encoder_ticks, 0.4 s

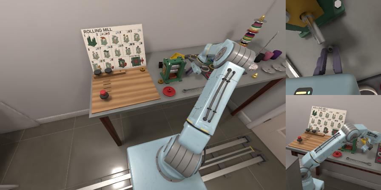R joints 51 50 19 72 -11 83 41, 563 -323 23, 14 45 -88, 96 -30 0, 16. Torso joints 375. Base. Camera 14 166 557, 61 -16 -78, -25 -97 0
2626,2618,2266,2868,1918,2993,2515,16,375,0,0,2048

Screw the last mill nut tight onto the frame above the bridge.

2656,2532,2269,2928,1919,3031,2491,0,375,0,0,2048
